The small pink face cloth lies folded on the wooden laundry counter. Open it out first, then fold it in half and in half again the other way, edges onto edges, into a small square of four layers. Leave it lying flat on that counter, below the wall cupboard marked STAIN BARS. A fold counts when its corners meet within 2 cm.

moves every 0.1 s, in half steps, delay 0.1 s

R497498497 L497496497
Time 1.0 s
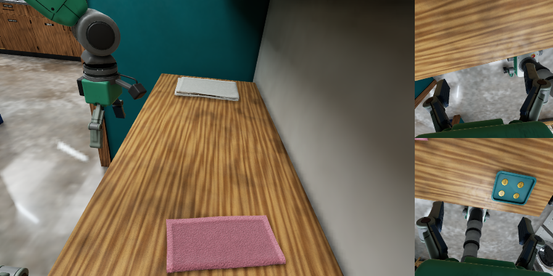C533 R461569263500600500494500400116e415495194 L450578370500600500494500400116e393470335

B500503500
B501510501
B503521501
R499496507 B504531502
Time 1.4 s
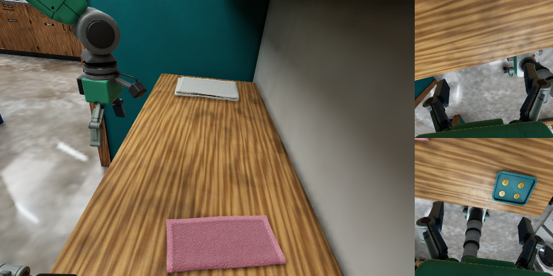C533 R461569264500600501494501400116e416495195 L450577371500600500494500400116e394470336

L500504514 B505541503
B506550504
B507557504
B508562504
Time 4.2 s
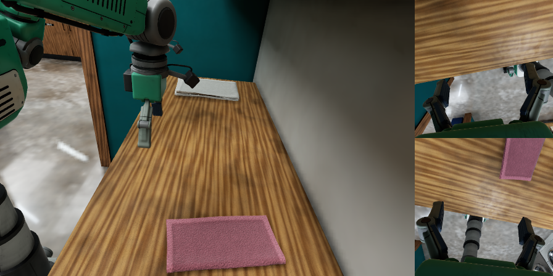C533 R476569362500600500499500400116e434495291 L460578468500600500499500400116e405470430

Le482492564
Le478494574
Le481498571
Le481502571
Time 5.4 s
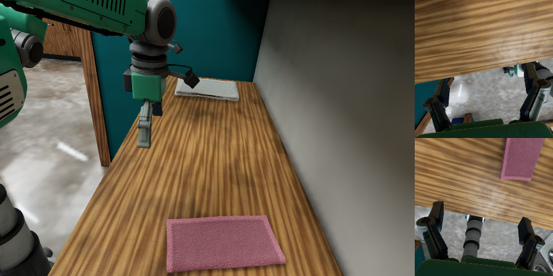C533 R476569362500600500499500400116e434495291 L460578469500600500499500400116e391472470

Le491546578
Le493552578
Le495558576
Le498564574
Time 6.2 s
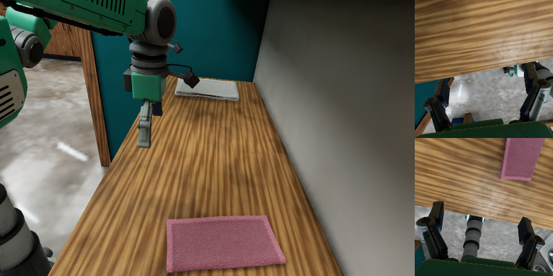C533 R476569362500600500499500400116e434495290 L460578469500600500499500400116e387495502

L499498496e512580545
Le513576538
R497496497500500500460 L497496497500500500460e513572532
R508504491500500497460 L503502480500500497460e518538513
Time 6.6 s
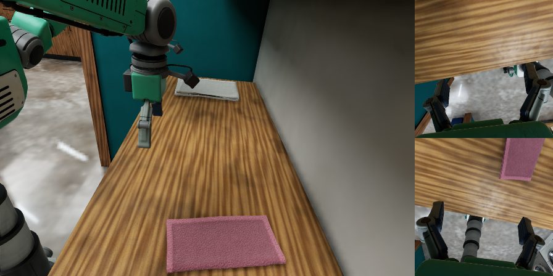C533 R476569362500600500499500400116e434495290 L460578468500600500499500400116e388511512

R524514484501498493460 L511510457500498494460e530500490
R542526471500496489460 L522518426501498490500e546472470
R558534461500496486460 L529524405500498489500e563464456
R565540460501496484470 L533528395500496486460e570462446
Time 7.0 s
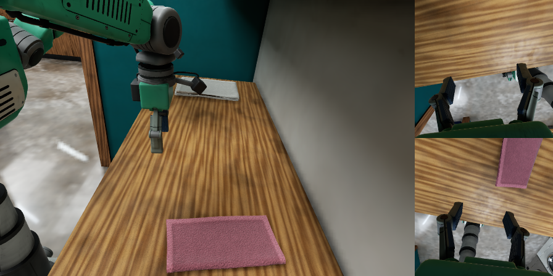C533 R483573359506600500501500400068e435496289 L464581458505600501500501400089e394513511

R566540459503496483500 L533530392500496486466e575466439
R563538461501496482500 L533530392500496486500e576470432
R563536464501496482500 L532530394500496486500e577474425
R562538468501496482500 L533528395498496484500e576480420
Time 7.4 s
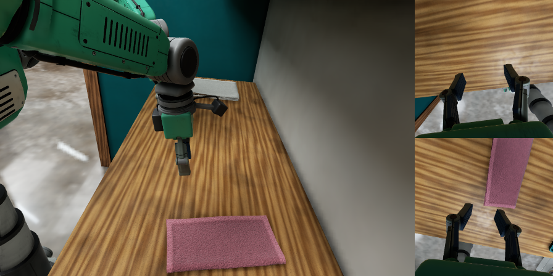C533 R497582350517598501504501400042e438501285 L471588436514599502503501400058e410505497

R562538471501496482500 L532528394497496486500e574486413
R559536477501498484500 L532528394498496487500e570490406
R556534480500498486500 L530528392500498489500e567498401
R554534485500496486500 L529526391500498489500e563504399
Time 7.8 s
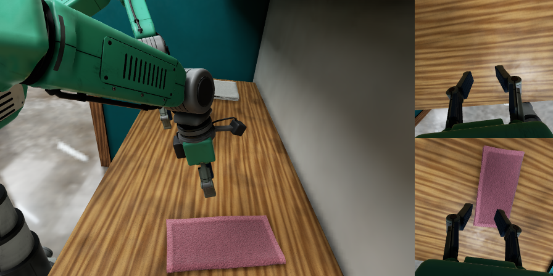C533 R511591345528596502506501400042e442506285 L478595414522597502506501400042e425501478

R554532491500496486500 L526526391500498489500e557508396
R551532497501498487500 L526524391500498489500e550514395
R547532501501498487500 L526524391500498489500e545520395
R545530505500498489500 L525524390499498490500e539526395
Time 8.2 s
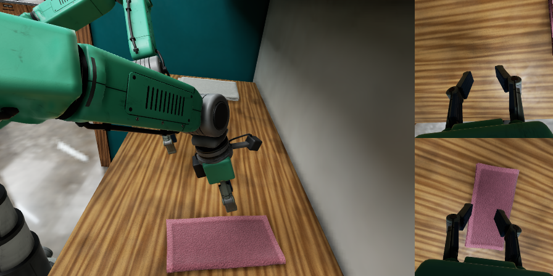C533 R522598344535593503508500400042e445514287 L484601394528596503508501400042e437502456

R543528511501498490500 L522522390500498492500e533530395
R541530515501498490500 L522522390500498492500e528536395
R543530517501498490500 L522520390499498493500e520540397
R540528517500498492500 L520520394499498493500e515544402
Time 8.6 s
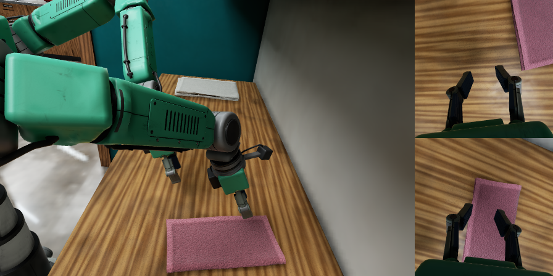C533 R532605346542591504509500400042e449522292 L489606371534594504510501400042e444507434

R538526518501498493500 L520520397500498492500e511550407
R531520514501498493500 L515516414e511554426
R523514511500500494500 L511512435500500494500e508546449
R511506506 L507504465
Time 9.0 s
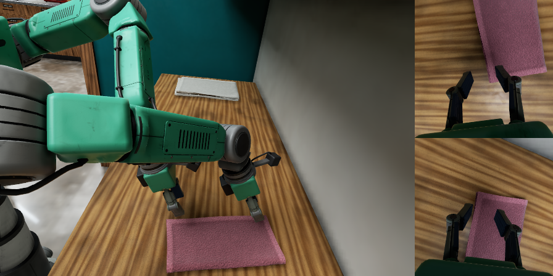C533 R540611349546589505511500401042e451533298 L493611349537593505511501401042e446517415

R501502504500500497500
hold
R496494501
hold
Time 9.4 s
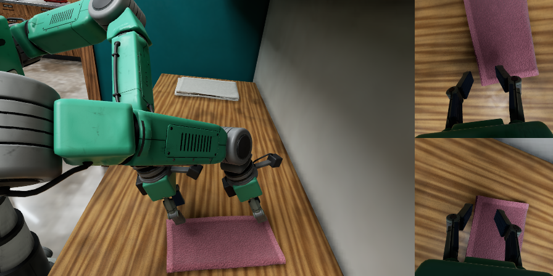C533 R542613350548588505511500401042e451535300 L494612345539592505511500401042e447520411

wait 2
R494494503 L499494504
R494492503 L497494506
hold
R496496501
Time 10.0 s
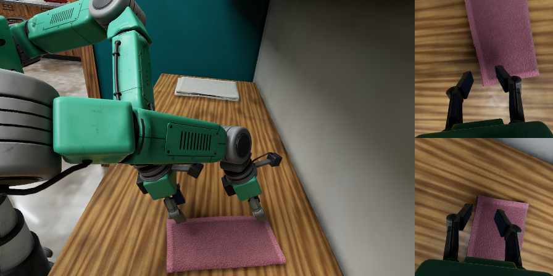C533 R542612350548588505511500401042e451535300 L495612345539592504511500401042e447519412

hold
L497498500
R497510500 L496512499
R497528500500498500500 L494528497500498500500
R497536500 L494536497
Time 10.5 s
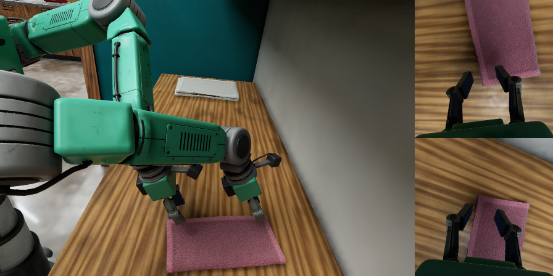C533 R542613350548588505511500401042e451535300 L494613345539592505511500401042e447520411

R499532499 L497530497
R497524500 L497524500
R496520501 L497520500
R497510500 L499510501
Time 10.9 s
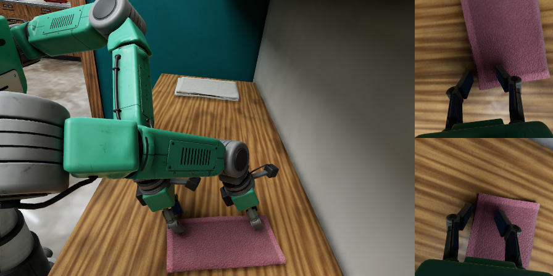C533 R542620350547588506512500401042e452540301 L494620344539592505512500401042e447523408

R497502500 L499502501
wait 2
R497496500 L499496501
R497494500500500500491 L499492501500500500491
R497494497 L497492497
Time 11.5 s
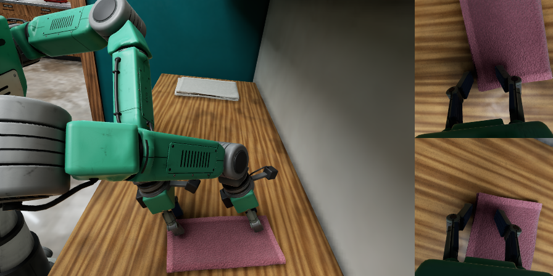C533 R542622350548588505512500401042e452541301 L494622344539592505512500401042e447524408

R497496492500500500482 L499496493500500500481e503514497
R497496489 L499498490e504518496
R498496487500500500479 L499496490500500500472
R499494490 L499494490
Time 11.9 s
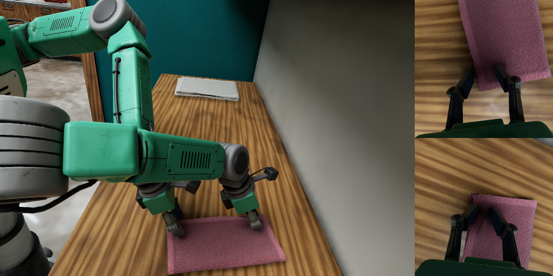C533 R542622349547588505512500401024e452541300 L494621343538592505512500401033e448525407

R497494492501500499493 L499494490500500500493
R497492492501500499493 L499494490499500499493
R497492492 L499494493499500499495
L499494496
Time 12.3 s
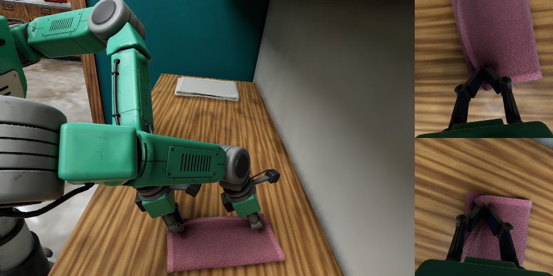C533 R543621346548588506512501401006e452540298 L494621341539592505512500401006e447526406

hold
hold
R497494500 L499494501
R497482497 L499484499
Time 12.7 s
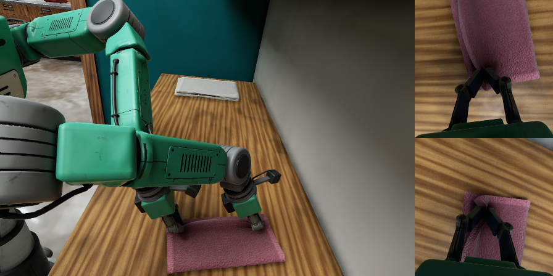C533 R543621346548588506512501401006e452540298 L494621340539592505512500401004e447526405

R497468492 L500468494
R497452483 L500452486
R498444479 L498446479
R498460484 L498462484e497500494
